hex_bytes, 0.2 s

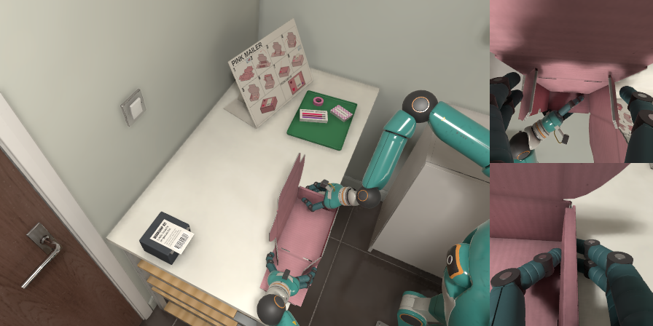R 220 1052 684, -67 62 42, 39 -18 90, 4, tips 0 -17 143, 12 4 146, -12 2 142. L 146 1049 429, 34 59 73, -91 -1 42, 119, tips 0 68 146, 12 -68 147, -12 -68 147. Base. Camera 1880, 0 78 62, 100 0 0

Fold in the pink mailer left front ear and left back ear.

800800800800800800FFF8008008008008008008008008007FE7FF8108008008002878007CE8058008567FD8008567FD800800800
